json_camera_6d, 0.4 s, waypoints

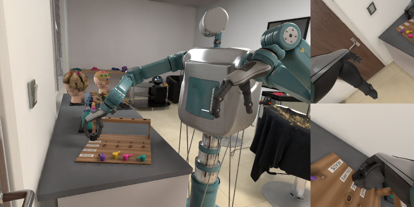R -301 153 988, -6 97 24, -100 -5 -6, 26, tips 15 26 124, 23 68 125, 6 66 125. L 211 20 550, -6 97 24, 93 -3 36, 96, tips 15 12 123, 21 -106 124, 4 -106 125. Base. Camera 476, 6 -97 -24
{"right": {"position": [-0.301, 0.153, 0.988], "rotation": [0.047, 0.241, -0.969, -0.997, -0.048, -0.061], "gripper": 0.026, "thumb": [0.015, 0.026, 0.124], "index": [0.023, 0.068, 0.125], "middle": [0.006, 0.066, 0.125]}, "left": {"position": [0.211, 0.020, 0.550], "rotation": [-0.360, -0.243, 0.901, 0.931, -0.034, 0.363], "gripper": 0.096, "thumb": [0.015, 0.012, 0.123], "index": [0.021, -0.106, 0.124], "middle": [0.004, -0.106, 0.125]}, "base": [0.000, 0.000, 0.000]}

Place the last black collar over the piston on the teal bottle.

{"right": {"position": [-0.346, 0.020, 1.073], "rotation": [0.507, 0.231, -0.830, -0.860, 0.074, -0.505], "gripper": 0.012, "thumb": [0.017, 0.051, 0.116], "index": [0.022, 0.055, 0.122], "middle": [0.005, 0.053, 0.120]}, "left": {"position": [0.211, 0.019, 0.550], "rotation": [-0.361, -0.242, 0.901, 0.931, -0.035, 0.363], "gripper": 0.096, "thumb": [0.015, 0.012, 0.123], "index": [0.021, -0.106, 0.124], "middle": [0.004, -0.106, 0.125]}, "base": [0.000, 0.000, 0.000]}
